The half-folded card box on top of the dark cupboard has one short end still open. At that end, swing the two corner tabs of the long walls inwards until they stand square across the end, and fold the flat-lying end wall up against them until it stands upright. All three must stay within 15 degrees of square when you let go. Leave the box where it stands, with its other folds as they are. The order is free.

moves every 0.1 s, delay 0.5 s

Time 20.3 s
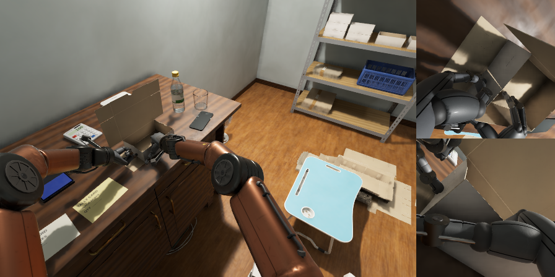C542 R443658411474591533444458571049t587485561i517547606m504547604r489548602e516598325 L428640395557500582500400500000t528435579i524408602m505466554r492468550e417570296

Rm495508501 L488509486494500504500
Rm495508500 L494510494
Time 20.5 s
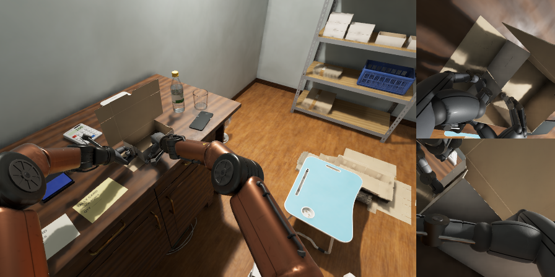C542 R444658411474591533444458571048t587485561i516544604m505547605r489548602e516598325 L425640392557504582502400503000t528435579i524408602m505466554r492468550e417567294

Rm497508499 L499511499
Rm501505500 L501510501
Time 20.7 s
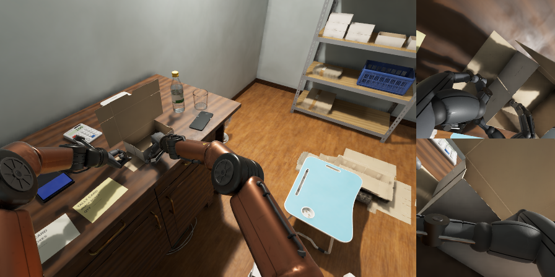C542 R444657411474591533444458571049t587485561i518546604m504547606r489548602e516598326 L419640385556514582508401512000t528435579i524408602m505466554r492468550e418563293

Ri500501501m503497499 L501507502
Rm503494500 Li500499500
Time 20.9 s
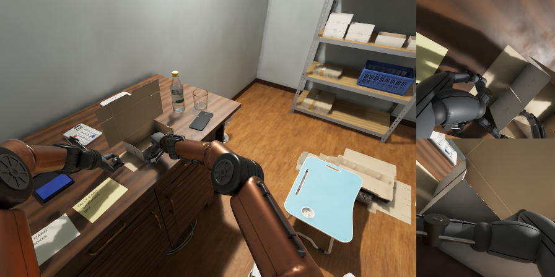C542 R443657411474591533444458571050t587485561i518547605m503547606r489548602e516598325 L417641382555519581511402516000t528435579i524408602m505466554r492468550e418562292

Ri500501502m502494500
Ri500502501m501496500
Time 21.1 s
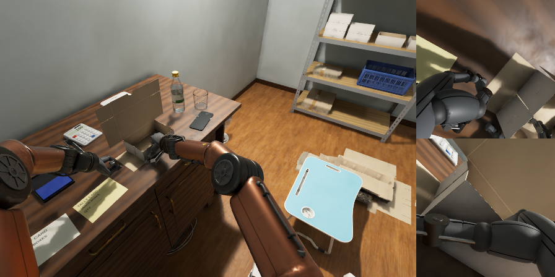C542 R443658411474591533444458571052t587485561i518547605m500552606r489548602e516598325 L416644381555520581512402517000t528435579i524408602m505466554r492468550e418563292

Li500495499
Ri499503500m501498500 L503501504i500494498
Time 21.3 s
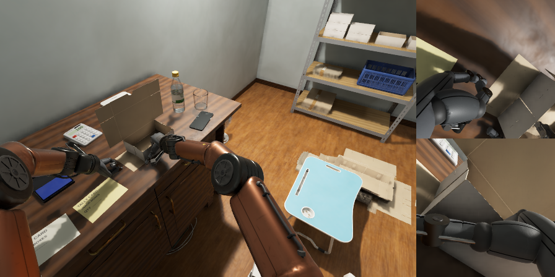C542 R443658411474591533444458571054t587485561i518548605m501555605r489548602e516598325 L416645382555520581512402517000t528435579i524411603m505466554r492468550e418564293

Ri499504499m501496499 L506500508i500493498
Ri500504499m501496500 L508500509i501493498
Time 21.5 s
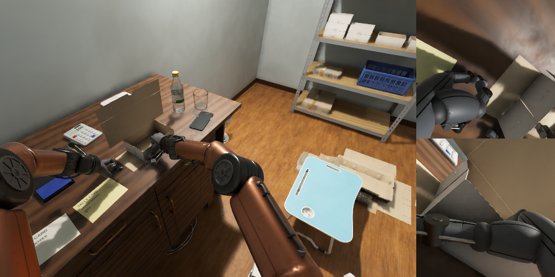C542 R443658411474591533444458571052t587484561i518547605m502551605r489548602e516598326 L416646382555521581512402517000t528435579i524412603m505466554r492468550e418564293

Ri500499499m500495500 L506501508i501492497
Ri501498500m500494500 L503502504504500497500
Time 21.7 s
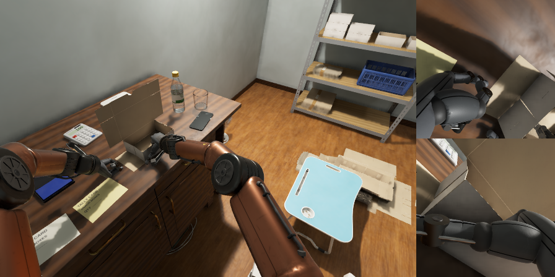C542 R443658411474591533444458571051t587484561i518548606m503549605r489548602e516598325 L416646382555521581512402517000t528435579i524413603m505466554r492468550e418564293

Ri500497500m499494499 L500503499510500492500i501492496
Rm499494498 L498502497514501489500
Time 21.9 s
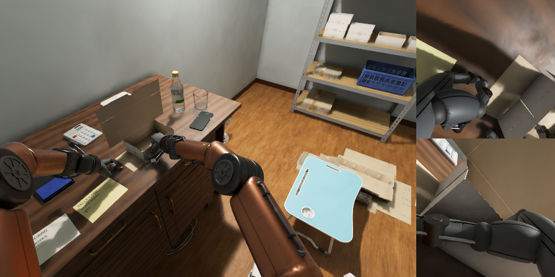C542 R444658411474591533444458571052t587484561i517550606m504549605r489548602e516598325 L417645383555521581512402517000t528435579i524411603m505466554r492468550e419564294

Ri500499500m499494497 L497501497516501488500i501493497
Rm500495496 L498499497516500488500
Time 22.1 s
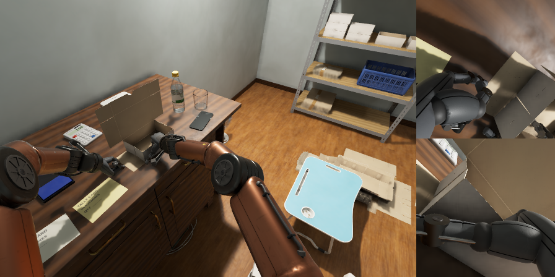C542 R444658411474591533444458571053t587484561i517551605m504548606r489548602e516598325 L418645384555521581512402517000t528435579i523410603m505466554r492468550e419565294

Rm501496496 L498497497515500489500i502495498e477517489
Rm502497496 L499493499512500492500
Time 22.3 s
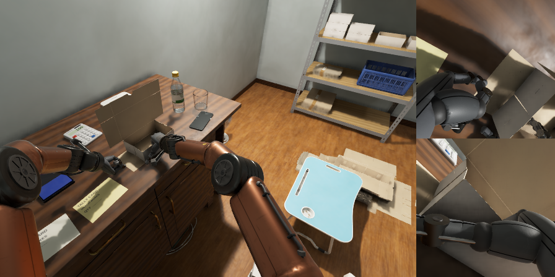C542 R444657411474591533444458571051t587484561i518549605m504548606r489548602e516598326 L418645384556513582508401511000t528435579i524409603m505466554r492468550e415566293

Rm503498498 L502489502507500495500i502498499
Ri500499500m503500501 L504485506i501502501
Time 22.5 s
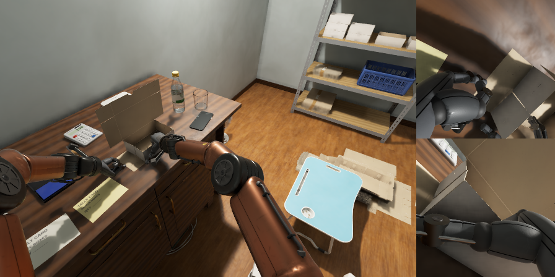C542 R444658411474591533444458571051t587484561i517548605m502547606r489548602e517598326 L418644383557503582502400502000t528435579i523407602m505466554r492468550e408569289

Ri500497500m501503503 L507484510
Ri500495499m499503503 L509485512i500504502
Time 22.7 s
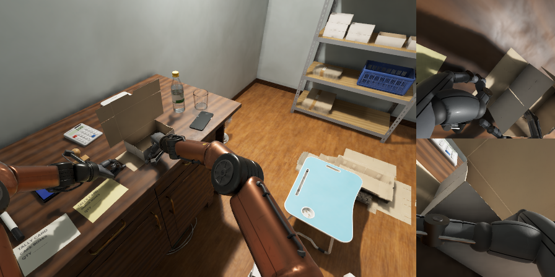C542 R444658411474591533444458571050t587485561i518548605m502547604r489548602e517598325 L417643381556487582493401489000t528435579i524403600m505466554r492468550e403572286

Ri500494499m496505505 L509489512i499505502
Ri500494498m495505505 L510493513
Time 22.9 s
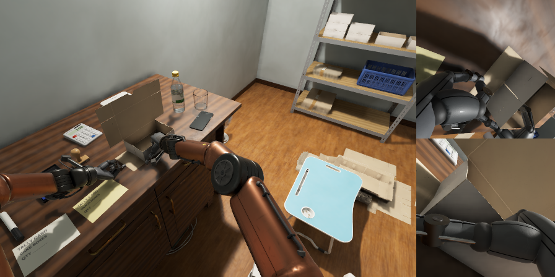C542 R444658411474591533444458571050t587485561i518549606m504544602r489548602e517598325 L416641381555481581489402484000t528435579i525400598m505466554r492468550e402573285

Ri500495498m495505505 L512497515i498503501
Ri500499498m496506504 L512500516
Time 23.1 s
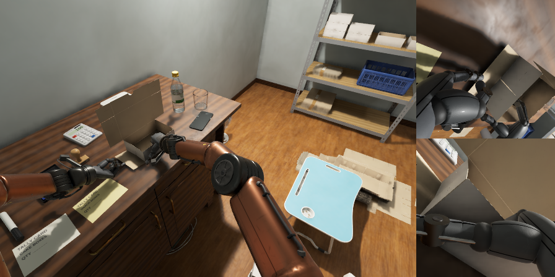C542 R444658411474591533444458571050t587485561i518550606m505545602r489548602e517598325 L417639382555481581489402484000t528435579i526400598m505466554r492468550e403571285

Ri500503501m499505503 L510502515i498501501
Ri500505502m502504501 L507503511
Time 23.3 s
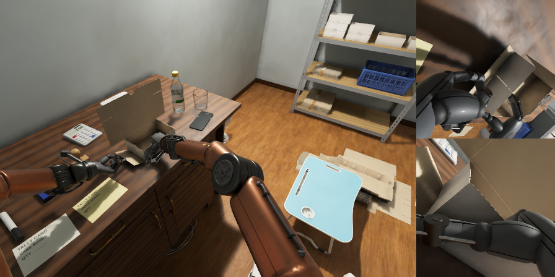C542 R444658411474591533444458571050t587485561i518548606m504547604r489548602e516598325 L418635385555480581489402484000t528435579i526405601m505466554r492468550e404570286

Rm505501499 L506503509
Rm505498496
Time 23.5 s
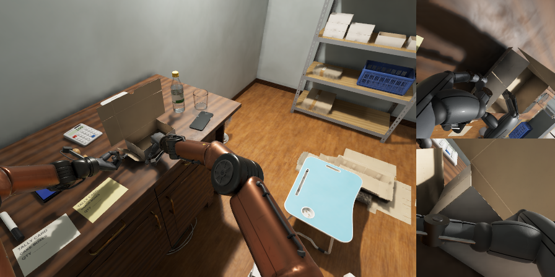C542 R443658411474591533444458571048t587485561i518543604m501548606r489548602e516598326 L421634388555480581489402483000t528435579i525407601m505466554r492468550e406571288

Ri500501500m504495495 L501501502
Rm501491494 Li501499500
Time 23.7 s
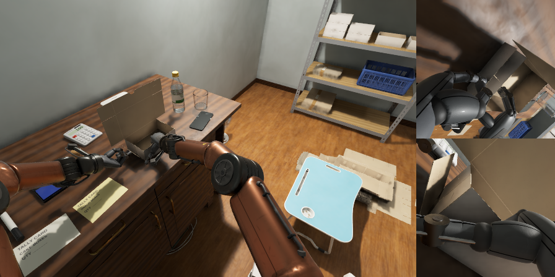C542 R443657411474591533444458571050t587485561i518544604m500550608r489548602e516598325 L423635391556480581488402483000t528435579i524408602m505466554r492468550e407573290

Ri500502500m499497499 L500500501
Rm498500502
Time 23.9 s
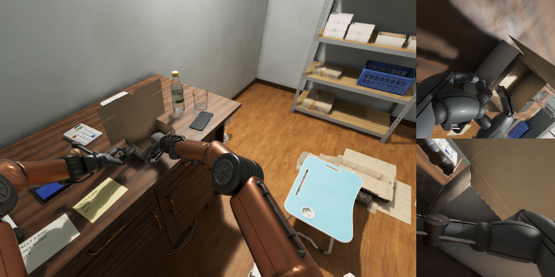C542 R444658411475591533444458571052t587485561i518546605m501551607r489548602e516598325 L424635392556480581488402483000t528435579i524408602m505466554r492468550e408574291

R500502498 L497500498i500499499
R500497499i501501500m498502503 L493499493498500501500
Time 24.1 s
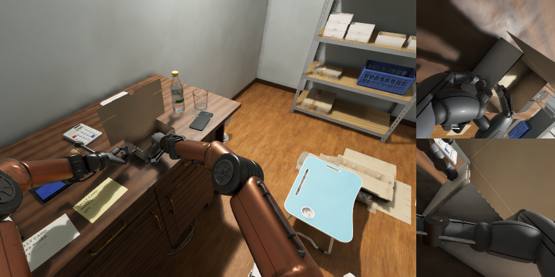C542 R444658411474591533444458571051t587485561i518547605m505549604r489548602e516598325 L424635393555480581488402483000t528435579i523408602m505466554r492468550e408574291

R499484499i501499500m498503504 L490497486497501503500i500500499
R499467499i500499500m498503503 L488494481496501504500
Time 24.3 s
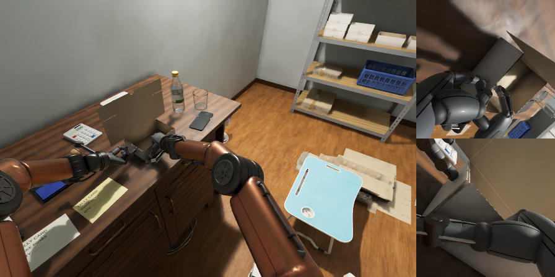C542 R444658411474591533444458571049t587484561i517548605m505545602r489548602e516598325 L424635393555480581488402483000t528435579i524408602m505466554r492468550e408574291

R500454498m500501500 L486492479495501504500
R502448497m501499499 L488489478494501504500
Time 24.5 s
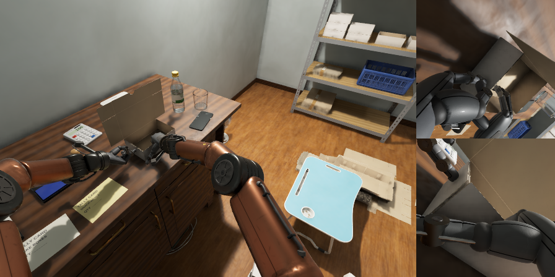C542 R444658411474591533444459571050t587485561i517549605m504546603r489548602e517598325 L424635392555480581488402483000t528435579i524408602m505466554r492468550e408574291

R508451495 L489487479494501504500
R514459492m501499499 L491485480494501504500
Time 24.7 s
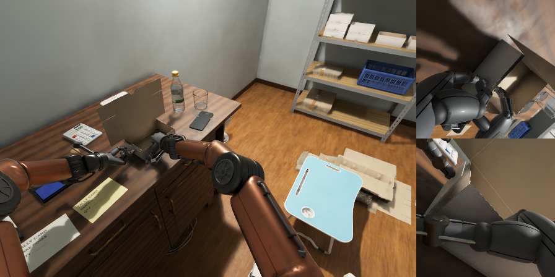C542 R444657411475591532443459572051t587485561i518549605m503548605r489548602e516595324 L423635391556482581489402485000t528435579i524407602m505466554r492468550e407571289

R520472489m500499499 L494485483495501503500
R520483487 L495487487496500503500
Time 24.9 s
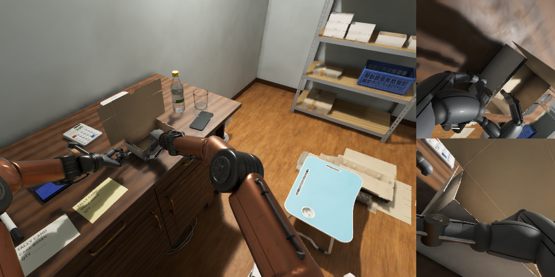C542 R444646410475591532443459572052t587485561i518548605m502549607r489548602e512586322 L419634385557487581493401489000t528435579i524408601m505466554r492468550e407567286

R515491490 L497492492
R506495495 L499496497
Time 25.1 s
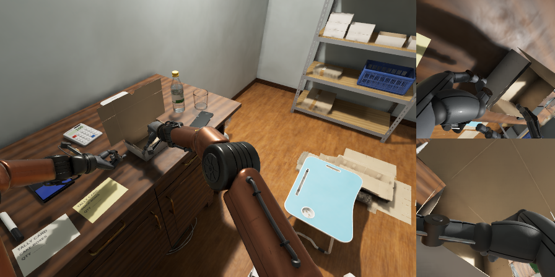C542 R444638410475591532443459572051t587484561i518548605m503549606r489548602e510576317 L418632382558491581495400493000t528435579i524408601m505466554r492468550e408562284

R500499498
hold
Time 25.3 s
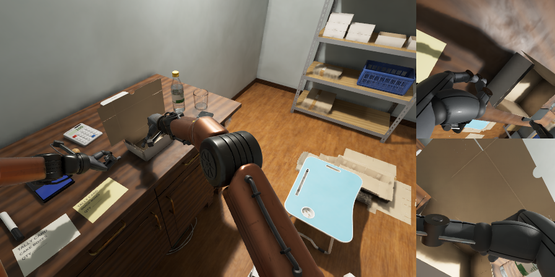C542 R449629407475591532444459572051t587484561i518548605m504548605r489548602e514569316 L416628377558497581498400498000t528435579i524408601m505466554r492468550e409558281

hold
hold
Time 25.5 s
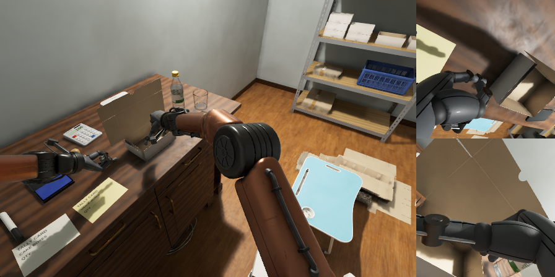C542 R452627405475591532444459572051t587485561i518548605m503548605r489548602e523566318 L415626375558500581500400500000t528435579i524408601m505466554r492469550e410555279

hold
hold
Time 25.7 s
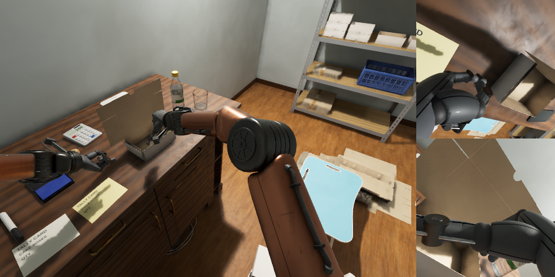C542 R452626405475591532443459572051t587485561i518548605m503548605r489548602e524566318 L415626374558500581500400500000t528435579i524408601m505466554r492468550e410555279

hold
hold
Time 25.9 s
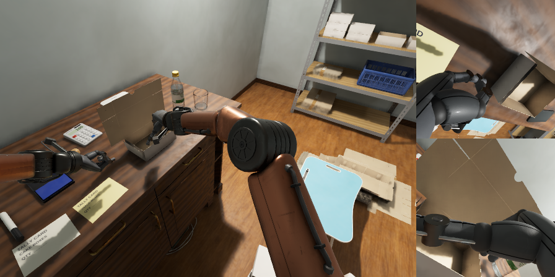C542 R452626405475591532443459572051t587485561i518548605m503548605r489548602e524566318 L415626374558500581500400500000t528435579i524408601m505466554r492468550e410555279

hold
hold
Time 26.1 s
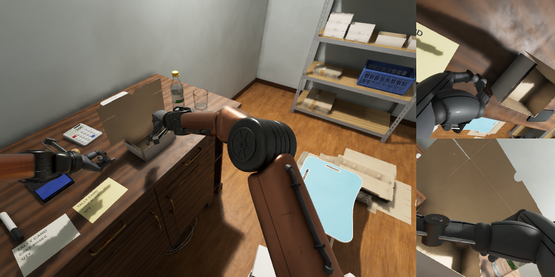C542 R452626405475591532443459572051t587485561i518548605m503548605r489548602e524566318 L415626374558500581500400500000t528435579i524408601m505466554r492468550e410555279

hold
hold
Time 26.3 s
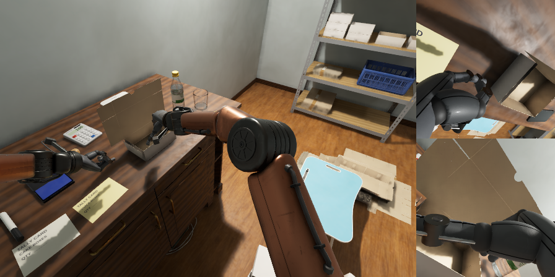C542 R452626405475591532443459572051t587485561i518548605m503548605r489548602e524566318 L415626375558500581500400500000t528435579i524408601m505466554r492468550e410555279

hold
hold
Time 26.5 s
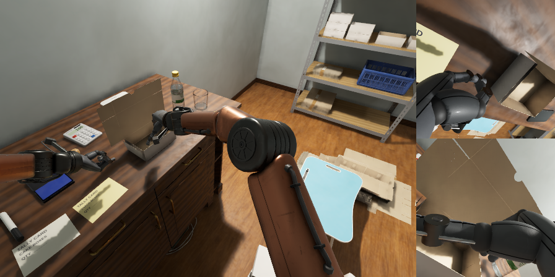C542 R452626405475591532443459572051t587485561i518548605m503548605r489548602e524566318 L415626375558500581500400500000t528435579i524408601m505466554r492468550e410555279

hold
hold
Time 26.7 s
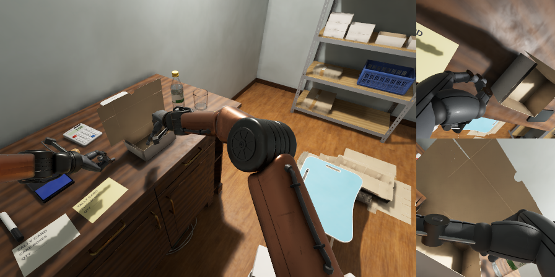C542 R452626405475591532443459572051t587485561i518548605m503548605r489548602e524566318 L415626375558500581500400500000t528435579i524408601m505466554r492468550e410555279

done
